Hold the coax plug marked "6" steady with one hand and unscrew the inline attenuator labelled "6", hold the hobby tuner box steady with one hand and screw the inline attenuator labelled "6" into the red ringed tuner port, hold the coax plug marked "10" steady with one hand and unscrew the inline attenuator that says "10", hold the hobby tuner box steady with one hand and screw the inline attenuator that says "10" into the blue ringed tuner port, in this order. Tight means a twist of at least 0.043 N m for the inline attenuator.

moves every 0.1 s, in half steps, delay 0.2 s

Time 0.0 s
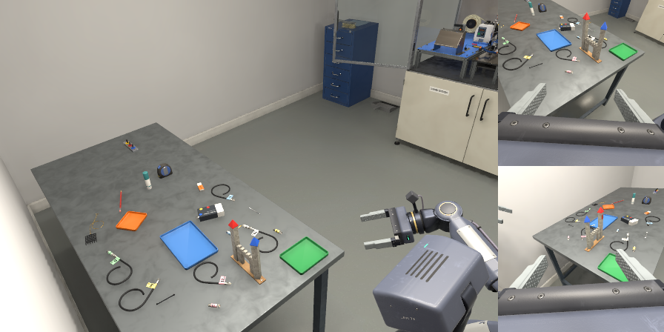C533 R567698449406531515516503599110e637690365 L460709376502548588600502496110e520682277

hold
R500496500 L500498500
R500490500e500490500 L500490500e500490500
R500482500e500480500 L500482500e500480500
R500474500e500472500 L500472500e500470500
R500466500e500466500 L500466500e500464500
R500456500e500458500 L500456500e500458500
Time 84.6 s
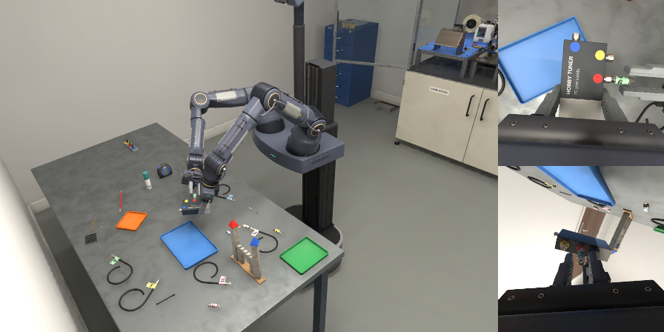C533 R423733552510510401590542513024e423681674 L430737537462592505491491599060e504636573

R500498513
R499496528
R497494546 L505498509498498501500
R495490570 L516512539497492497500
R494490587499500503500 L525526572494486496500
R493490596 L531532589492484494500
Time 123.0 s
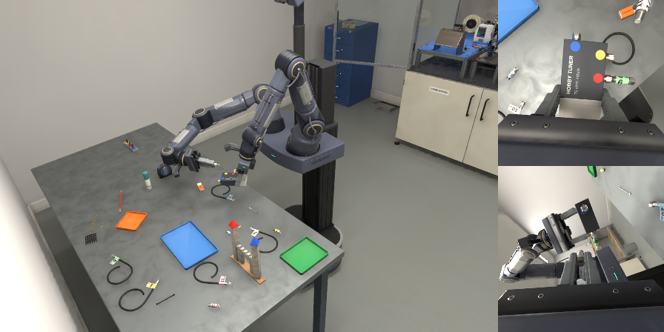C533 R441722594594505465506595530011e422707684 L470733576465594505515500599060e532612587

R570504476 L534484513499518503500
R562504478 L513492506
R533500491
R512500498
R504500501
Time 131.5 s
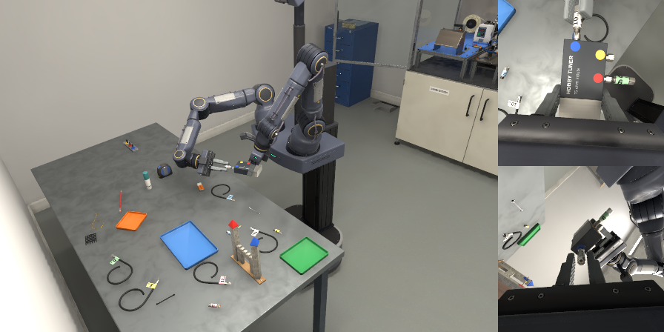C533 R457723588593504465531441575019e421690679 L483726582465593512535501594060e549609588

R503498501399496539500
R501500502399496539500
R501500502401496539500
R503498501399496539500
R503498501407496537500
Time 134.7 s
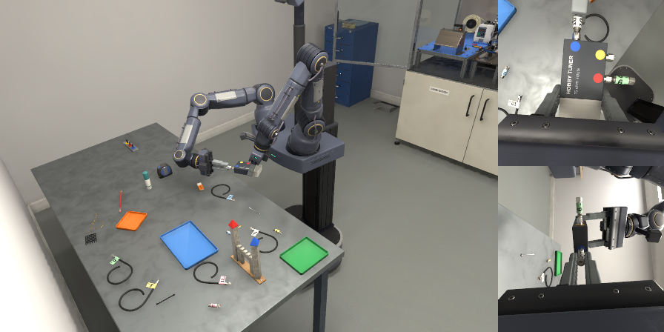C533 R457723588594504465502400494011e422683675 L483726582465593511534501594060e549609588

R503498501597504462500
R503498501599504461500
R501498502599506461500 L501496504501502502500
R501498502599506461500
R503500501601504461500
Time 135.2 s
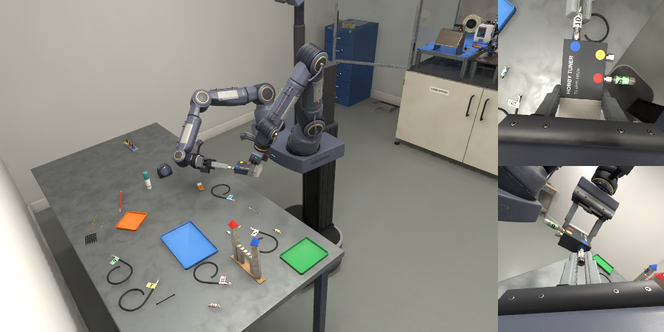C533 R457723588594504465472449419011e425677670 L483726582465593512534501594060e549609588

R502500499597504462500
R501500502599504461500
R501498502599506461500 L501496502
R501498502599506463500
R503498501597504462500
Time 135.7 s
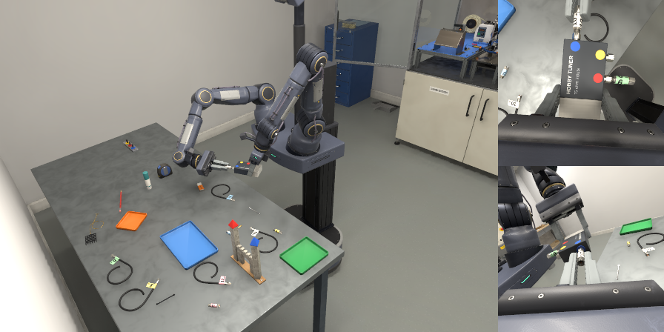C533 R457723588594504465467544417011e428672665 L483727582465593512535501594060e549609588

R503500501597504462500
R501498502591504464500
R501498504556502478500
R503498503521500493500
R503498503504500499500
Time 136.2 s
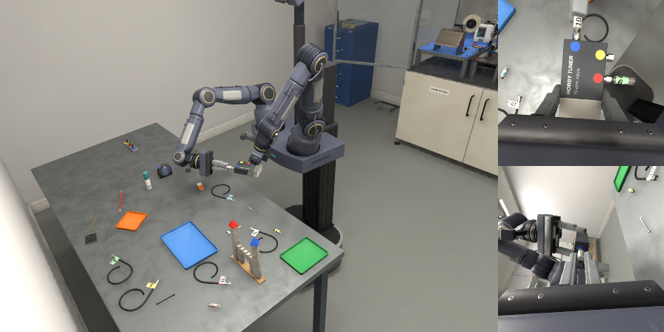C533 R457723588594504465489598484011e432669660 L483726582465593512535501594060e549609588

hold
R501500502500500500510
R501500502500500500508
hold
hold
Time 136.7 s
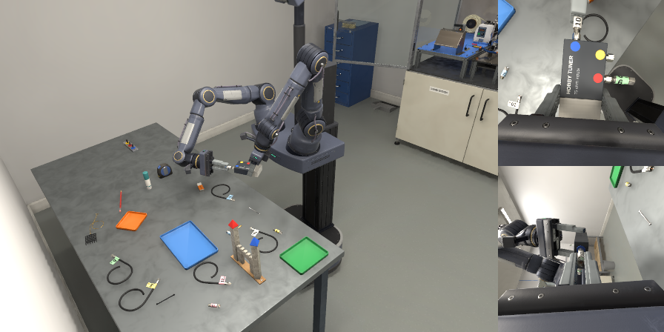C533 R457723588593505465491599488011e432668660 L483726582465593512535501594060e549609588

R501498502492498503500
R501498502457496515500
R503498501419496530500
R501498504403496538500
R501498504399496539500
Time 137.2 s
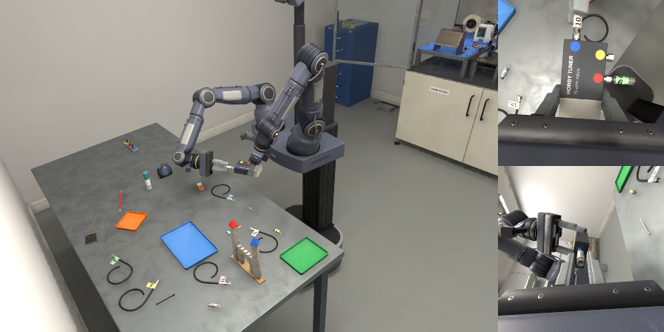C533 R457723588594504465484593467019e432670660 L483726582465593512535501594060e549609588

R501498502401496539500
R503498501397494540500
R501498502399494539500
R501498502401494539500
R501498502399496539500
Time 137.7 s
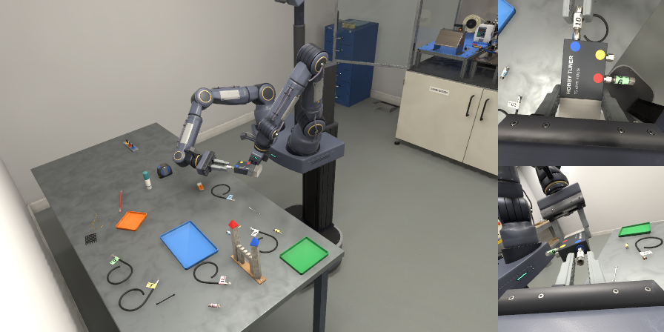C533 R457723588594505465465519408019e428672665 L483726582465593512535501594060e549609588

R503498501399496539500
R501500502399494539500
R501500502399494539500
R501498502399494539500
R501498504399494539500
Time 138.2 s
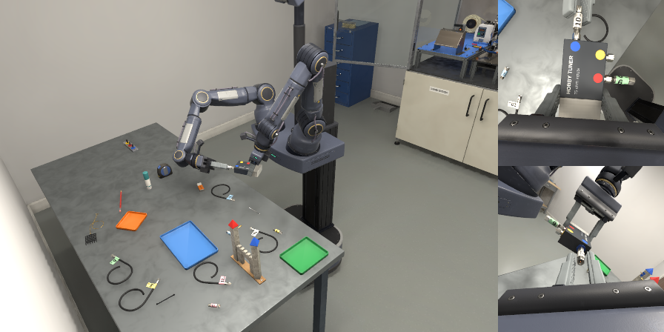C533 R457723588594505465480428434019e425677670 L483726582465593512535501594060e549609588

R503498501397494540500
R503498501399496537500
R501498502399496539500
R501500502399496539500
R501498502399494539500
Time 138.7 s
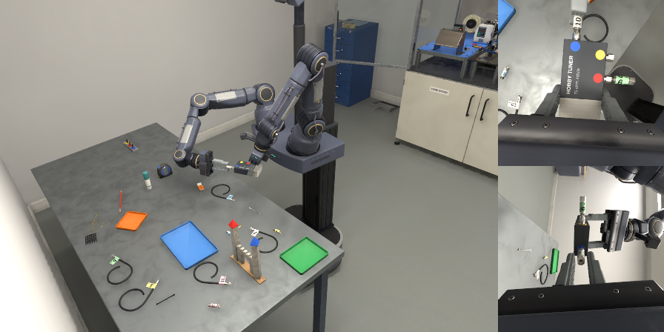C533 R457723588593505465513403521019e422684675 L483726582465593512535501594060e549609588

R501498502401494539500
R501498502401496539500
R503498501401496539500e498544518
R503498501401496539500
R501500502399494539500
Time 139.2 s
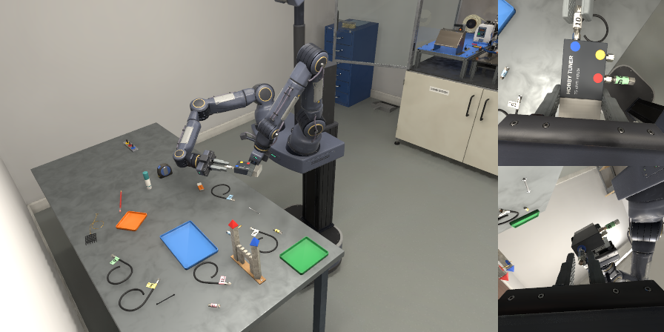C533 R457723588593505464535469588019e421692680 L483726582465593512535501594060e549609588

R501498502399494539500
R503498501407496537500
R503498503442498522500
hold
R501500502498500501500
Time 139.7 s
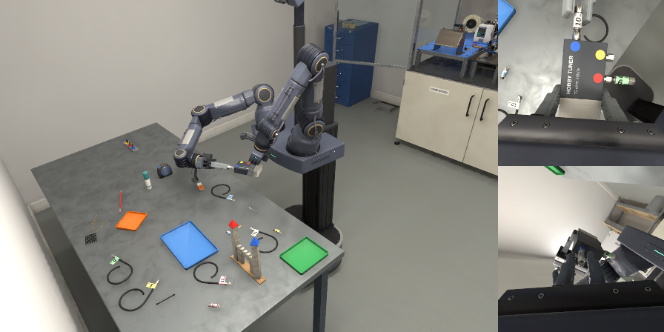C533 R457723588593505465526559576019e421703683 L483726582465593512535501594060e549609588

R501500502500500500495
hold
hold
hold
hold
R503498501500500500496
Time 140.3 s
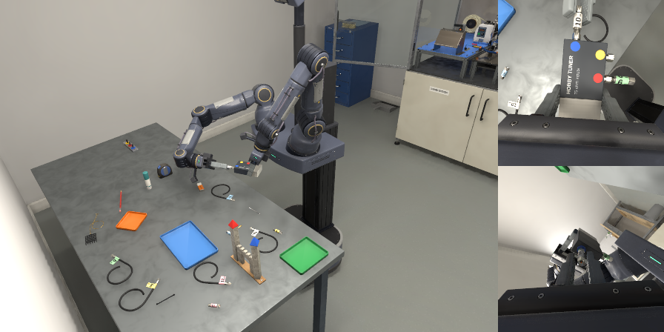C533 R457723588593504465525562574014e421704683 L483726582465593512535501594060e549609588

hold
R503498501500500500497
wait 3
R503498501500500500497
hold
hold
R503498501539502484500
R503498501578504469500
R503498501595504463500
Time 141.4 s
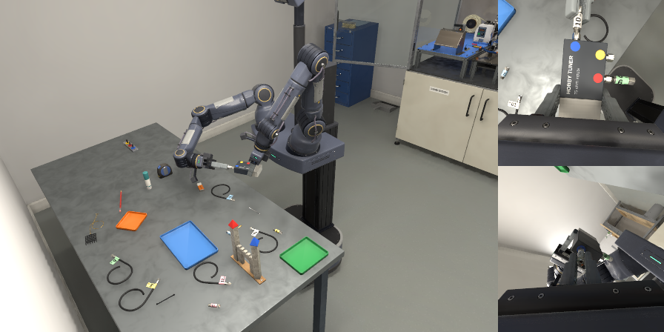C533 R457723588593504465525562574011e421704683 L483726582465593512535501594060e549609588

R503498501595504463500
R503498501593504463500
R503498501597504462500
R501498502595504463500
R503498501593504463500
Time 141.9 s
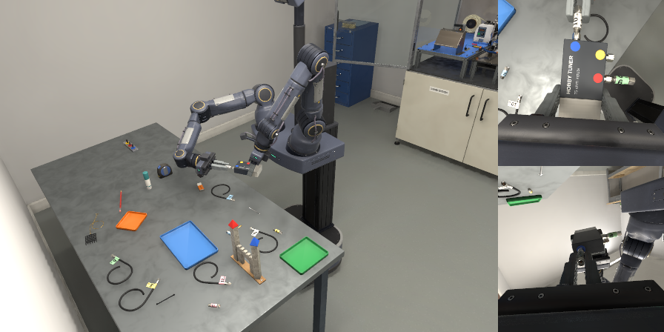C533 R457723588593504465536480591011e420695681 L483726582465593512535501594060e549609588

R503498501593504463500
R503498501597504462500
R503498501595504463500
R503498501593504463500
R501498502593504463500
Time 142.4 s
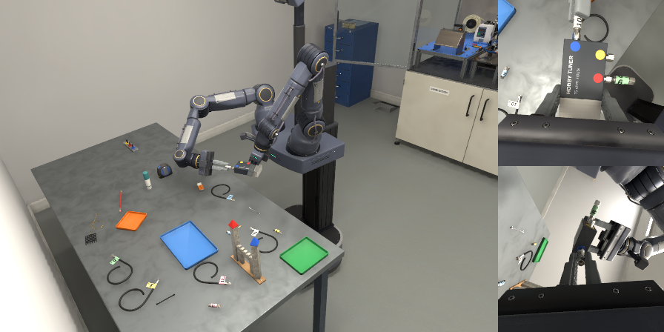C533 R457723588593504464517408535011e421686677 L483726582465593512535501594060e549609588

R501498502595504463500
R502498499593504463500
R503500501593504463500
R501498502595504463500
R501498502593504463500 L501496504501502502500
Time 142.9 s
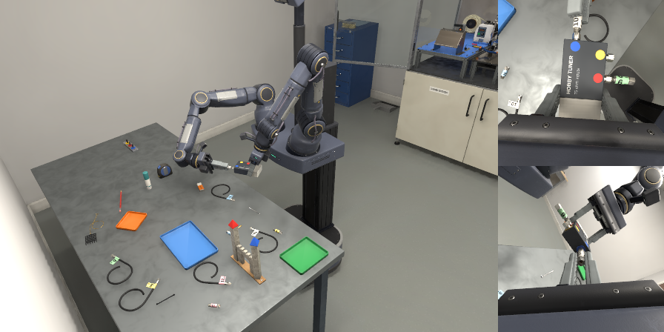C533 R457723588593504464485415450011e424679672 L483726582465593512534501594060e549609588

R503498501595504463500
R503500501595504463500
R501500502595506463500
R501498502593506463500
R501498502589504465500
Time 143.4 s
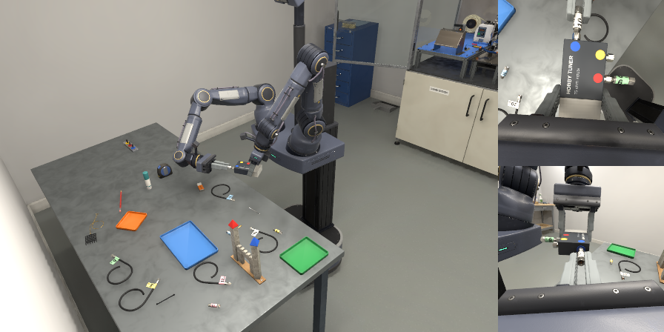C533 R458723588594505465465494406011e427674667 L483727582465593512535501594060e549609588

R502498499584504467500
R503500501582504467500
R501500502579504470500
R501500502558502478500
R501498502477500508505 L501498502
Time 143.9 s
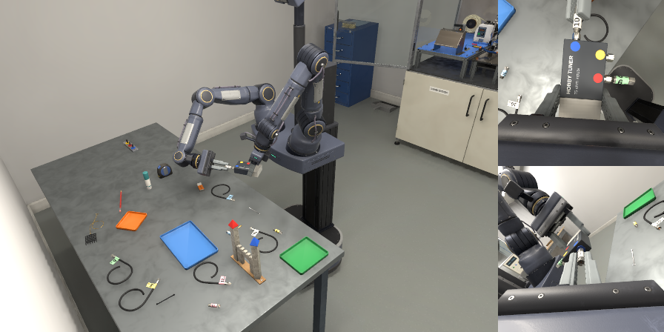C533 R457723588593504465473573438011e430671663 L483726582465593512535501594060e549609588

hold
L501496504500500500500
hold
hold
R503498501532500489500
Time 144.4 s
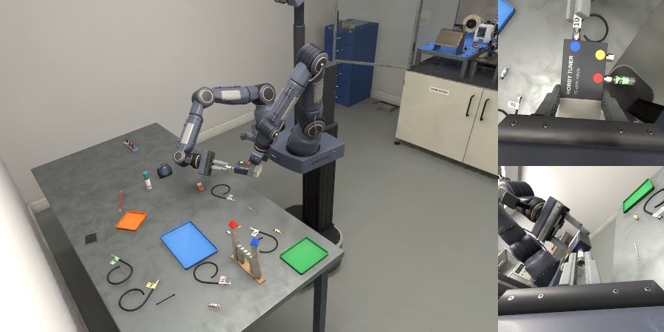C533 R457723588593504464474576441011e430670663 L483727582465593512535501594060e549609588

R503498501565502475500
R503498501578504469500
R503500503574504470512
R501498504545502482500
R501498502517500494500
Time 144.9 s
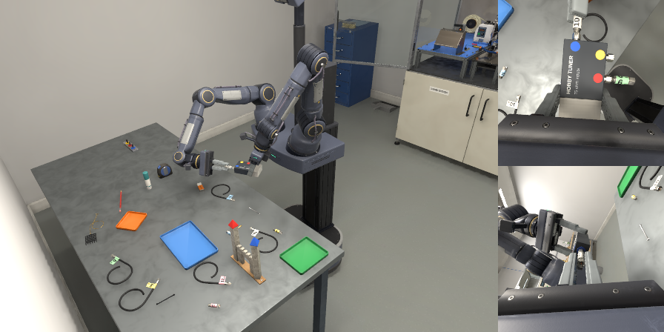C533 R457723588593504465486596475012e431669661 L484727582466593513535500594060e549609588

hold
hold
hold
hold
hold
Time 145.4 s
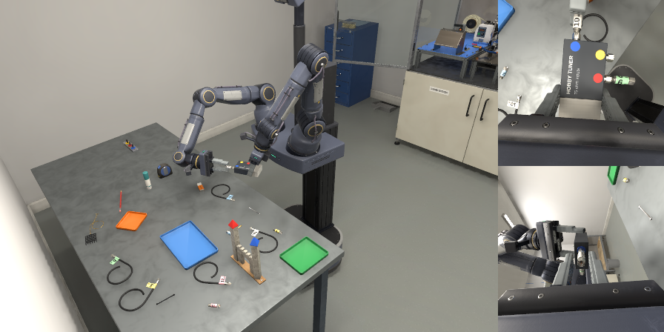C533 R457723588593504465494600495024e432669660 L483727582465593512535501594060e549609588

R498498505
R492498507
R477498512
R462496518 L496500499500496500500
R437496526 L466514488499484498500
R424496531 L433530477501474497500
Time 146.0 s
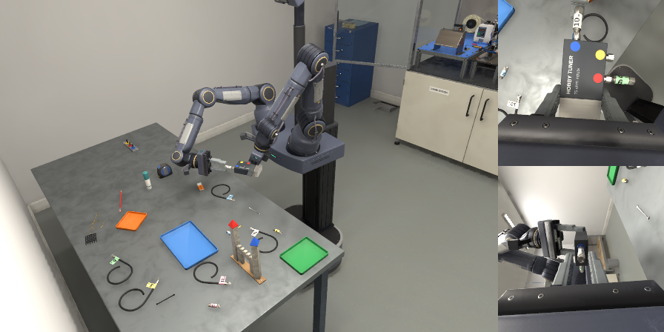C533 R454723590593504465494600495024e431669661 L483727582465593512535501594060e549609588

R445498524 L415540470501468496500
L417538470499466498500
L417536470499464498500
L418536471500466500500
L416538472500466500500
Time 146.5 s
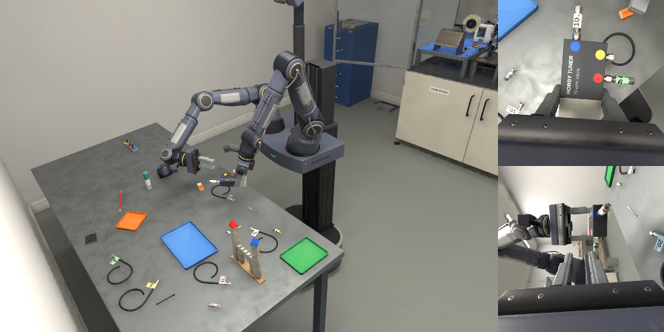C533 R441722594593504465494600495024e428675664 L465736575466594503509500600060e527614588

R501498502 L417540470498464501500
L428550474498466501500
L442564480499468503500
L466568488499480503500
L487566494
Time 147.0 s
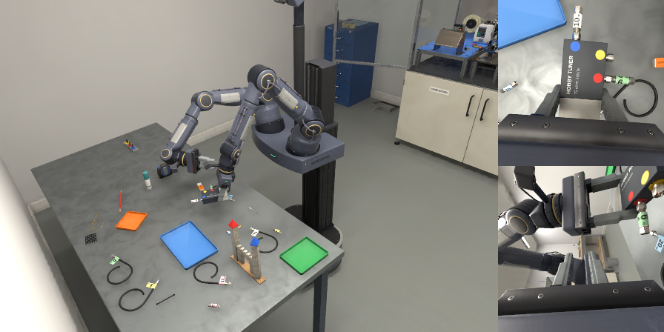C533 R441722594593504465494600495024e429674664 L445747567468595494480500598060e501626593

L499552498
L502538499501500502500
L503524501
L503514501
L503508501
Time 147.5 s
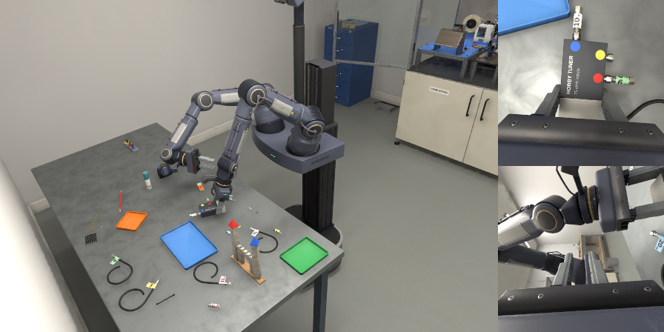C533 R441722594593504465494600495024e429674664 L440764565468594491471500596060e491638589

L501506502500500500516
hold
hold
hold
hold
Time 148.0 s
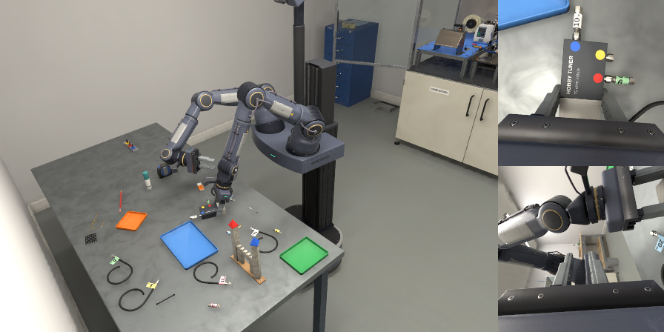C533 R441722594593504465494600495024e429674664 L440766566468594491471500596060e490640588

hold
hold
hold
L504486501
L507472502
L510448505
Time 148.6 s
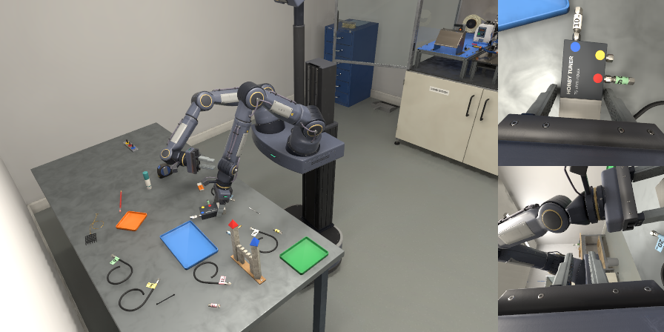C533 R441722594593504465494600495024e429674664 L440766566468594491471500596076e490640587

L515428505
L515412505e542442536
L517408505e547442539
L516418503e540452537
L512436504e531466529
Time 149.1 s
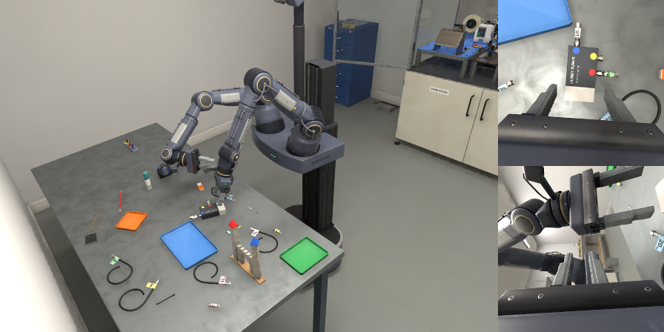C533 R441722594594504465494600495024e429675664 L443748567468594491471500596076e498629594

L507466502
L503490501
hold
hold
L503498501
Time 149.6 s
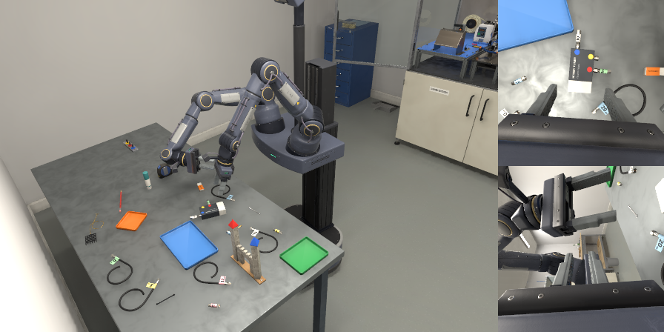C533 R441722594594504465494600495024e429675664 L445737567468594491471500596076e505621600

hold
hold
hold
hold
hold
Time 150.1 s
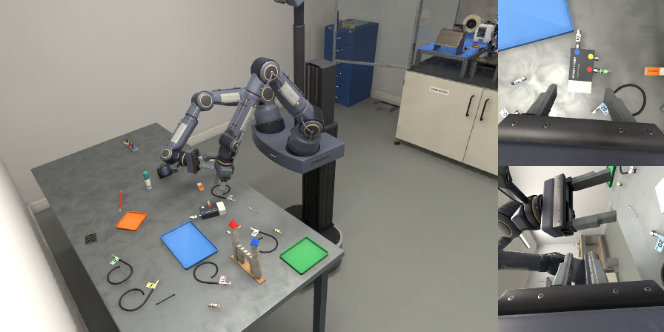C533 R441722594593504465494600495024e429674664 L445737567468594491471500596076e505621600

hold
hold
hold
hold
hold
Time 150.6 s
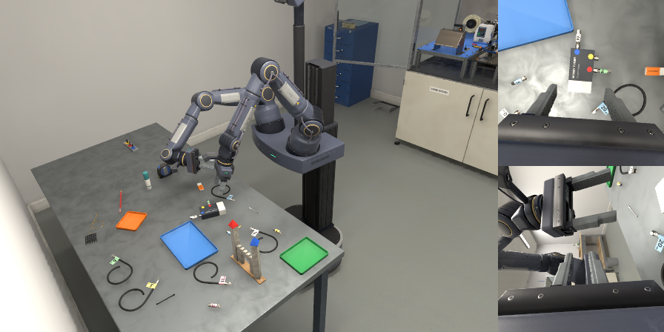C533 R441722594593504465494600495024e429674664 L445737567468594491471500596076e505621600

done
